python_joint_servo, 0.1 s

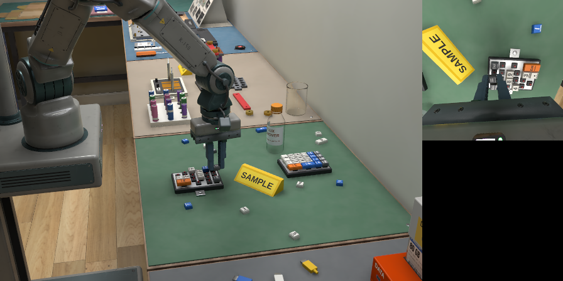R joints -116 -41 -129 121 -49 42 102, 448 -167 51, 0 0 -100, -99 -13 0, 16. Torso joints 479. Base. Camera 249 -1245 652, 15 88 -44, 98 -18 -2
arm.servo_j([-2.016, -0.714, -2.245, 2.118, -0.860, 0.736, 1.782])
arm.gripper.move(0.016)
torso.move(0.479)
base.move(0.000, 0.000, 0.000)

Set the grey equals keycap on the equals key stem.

arm.servo_j([-2.008, -0.727, -2.245, 2.121, -0.886, 0.740, 1.916])
arm.gripper.move(0.010)
